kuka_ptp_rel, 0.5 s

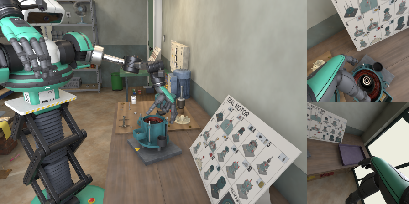R joints 109 60 -70 113 -99 95 -129, 461 -212 424, 0 0 -100, 100 0 0, 96, tips 15 -12 123, 21 106 124, 4 106 125, -13 107 122, -28 104 102. L joints 67 47 -59 89 61 -85 84, 568 219 158, -13 -45 -88, -68 -61 41, 96, tips 15 12 123, 23 -104 125, 6 -105 125, -10 -40 68, -21 -40 61. Torso joints 305. Base. Camera 1041 -469 539, -56 75 -35, 80 60 0

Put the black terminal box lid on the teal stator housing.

L: PTP_REL {A1 -1.93, A2 9.52, A3 1.44, A4 7.12, A5 2.87, A6 1.93, A7 -15.08}
L: GRIP(60.1)
L: SET_thumb({thumb_x -0.4, thumb_y -19.3, thumb_z 0.7})
L: SET_index({index_x -0.2, index_y 15.8, index_z 0.3})
L: SET_middle({middle_x 0.0, middle_y 16.5, middle_z 0.0})
